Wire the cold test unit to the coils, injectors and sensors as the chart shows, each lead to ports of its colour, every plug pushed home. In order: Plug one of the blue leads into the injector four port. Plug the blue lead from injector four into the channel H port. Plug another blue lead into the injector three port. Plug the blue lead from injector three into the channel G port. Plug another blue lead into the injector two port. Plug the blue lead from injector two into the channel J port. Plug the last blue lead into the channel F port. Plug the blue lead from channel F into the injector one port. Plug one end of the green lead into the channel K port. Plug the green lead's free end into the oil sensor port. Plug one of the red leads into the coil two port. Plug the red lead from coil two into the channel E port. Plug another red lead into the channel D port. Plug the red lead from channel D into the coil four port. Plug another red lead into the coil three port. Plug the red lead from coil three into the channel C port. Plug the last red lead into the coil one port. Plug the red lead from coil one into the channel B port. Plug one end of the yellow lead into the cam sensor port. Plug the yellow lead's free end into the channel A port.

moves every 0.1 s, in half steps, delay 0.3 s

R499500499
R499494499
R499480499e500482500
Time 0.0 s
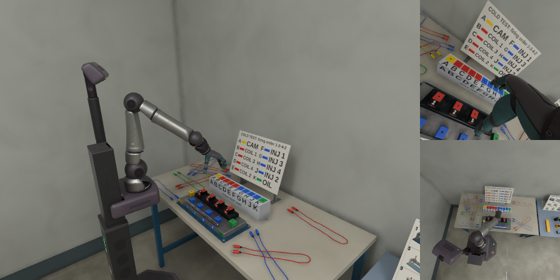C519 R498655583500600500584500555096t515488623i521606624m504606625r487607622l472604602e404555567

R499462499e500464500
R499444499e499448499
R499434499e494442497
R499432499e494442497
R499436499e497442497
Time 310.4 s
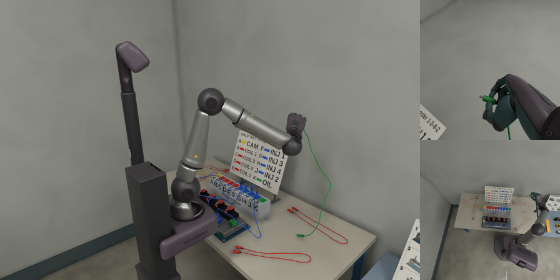C519 R590584539532542585516409539002t518534606i519557607m507545563r490543556l478542551e498542482

R465570515482492476500
R463572515480490474500
R463572515480490474500
R460572515479488473500
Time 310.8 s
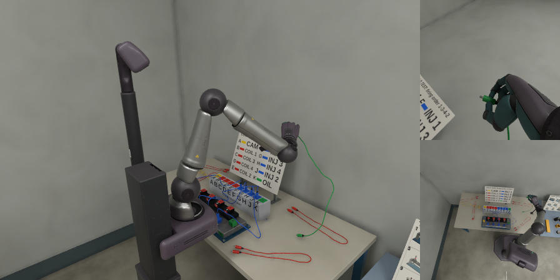C519 R585597542536546581504413548002t518534606i519557607m507545563r490543556l478542551e500543484

R458574514480486471500
R458574514478484470500
R458574514480484469500
R457574512480482469500
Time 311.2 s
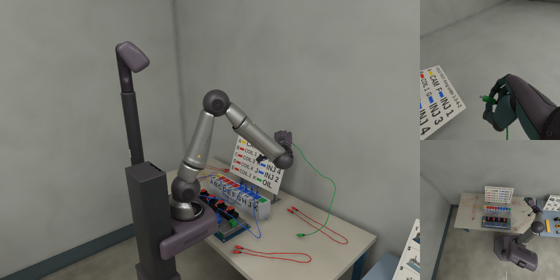C519 R580609544539550578488419558002t518534606i519557607m507545563r490543556l478542551e503545486

R457574512481482470500
R457574512483480468500
R458576514483480468500
R458574514484480467500
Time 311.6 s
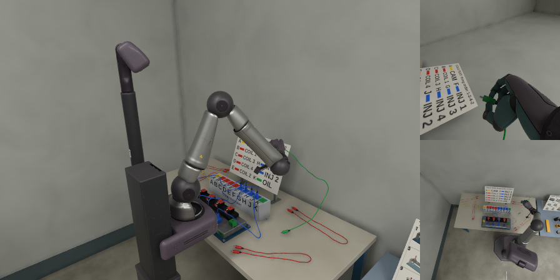C519 R573621547541551575470430564002t518534606i519557607m507545563r490543556l478542551e507547488

R458574514484480467500
R457574512484478467500
R458574511485478465500
R458576511487478467500
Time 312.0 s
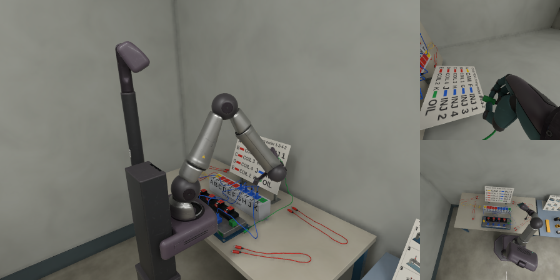C519 R568632549542551575454441566002t518534606i519557607m507545563r490543556l478542551e511549491

R460576512488478465500
R463576515490476467500
R467574516490476467500
R474574520491478471500
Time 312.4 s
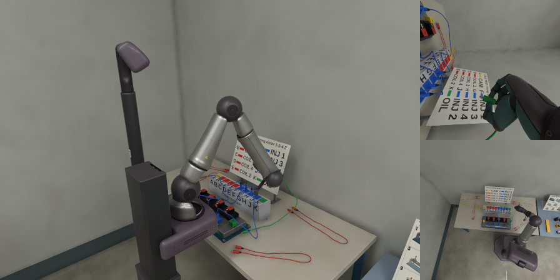C519 R560646551543549576434459563002t518534606i519557607m507545563r490543556l478542551e517553495

R483574522491478471500
R493574526493480472500
R500572530493482475500
R505568531496484478500
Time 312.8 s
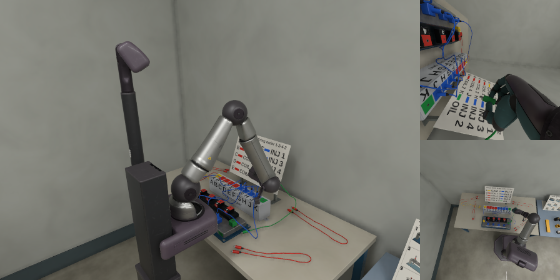C519 R556656554542546578422474557002t518534606i519557607m507545563r490543556l478542551e521558499

R509564529496484480500
R512560529496486483500
R513556528498488485500
R517550526498490487500
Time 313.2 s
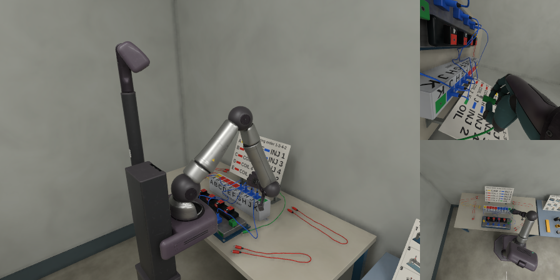C519 R556669560540543581413489548002t518534606i519557607m507545563r490543556l478542551e528567506

R520546526498492490500
R523540526498494493500
R524534524500496494500
R525528523
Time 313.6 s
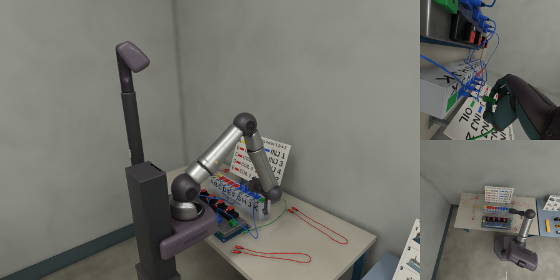C519 R558678564537541583409497542002t518534606i519557607m507545563r490543556l478542551e533574510

R525524520500498497500
R521520516
R515514510
R509510505
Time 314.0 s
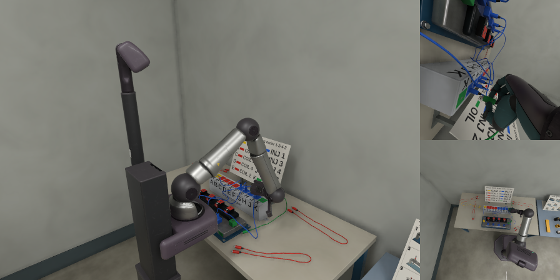C519 R562684569536540584408499540002t518534606i519557607m507545563r490543556l478542551e536580512

hold
R503502500
hold
hold
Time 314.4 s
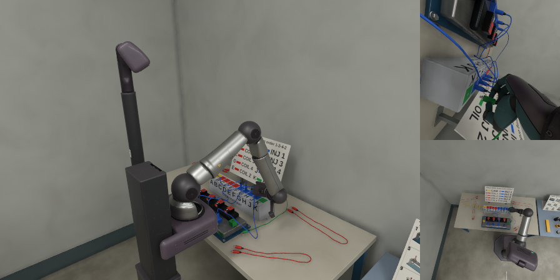C519 R565687571536540584408500539002t518534606i519557607m507545563r490543556l478542551e537583513

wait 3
R500496497500502500500
R501492496501502501500
R503486494502504504500
R503480494500504506500
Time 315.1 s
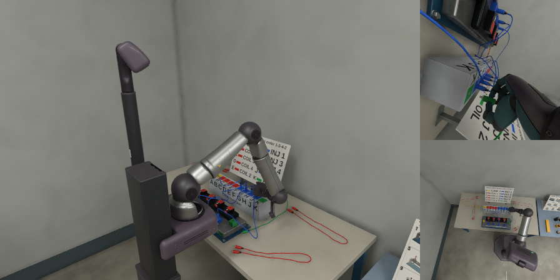C519 R565687571536540584408500539002t518534606i519557607m507545563r490543556l478542551e537583513

R504474493500506508500
R505468491501508511500
R508462488501510514500
R511454488501510517500
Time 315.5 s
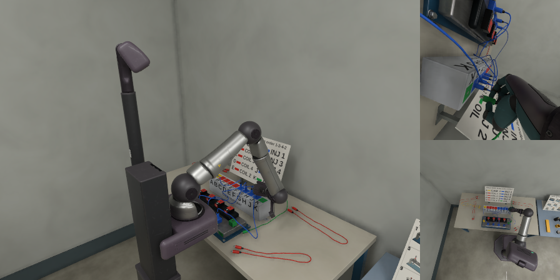C519 R566685570537541584409498541002t518534606i519557607m507545563r490543556l478542551e536581512

R513448485501512520500
R515442484501514520500
R516434482501516523500
R517428481501516525500
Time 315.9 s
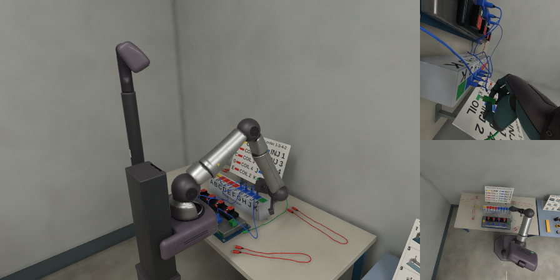C519 R567679569538543582412490546002t518534606i519557607m507545563r490543556l478542551e535577510

R519422479503516530500
R520418478505518531500
R523410475506520532500
R524404473506520535500
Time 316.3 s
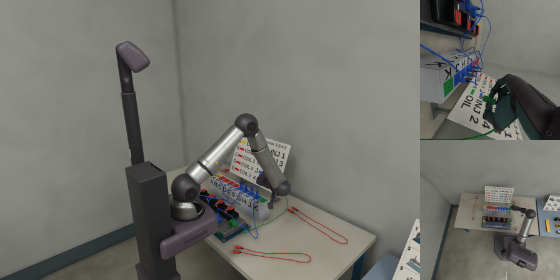C519 R570669566539548579418479553002t518534606i519557607m507545563r490543556l478542551e531570506

R525398472506520538500
R525394472508520539500
R527392470508520539500
R527392470509520541500
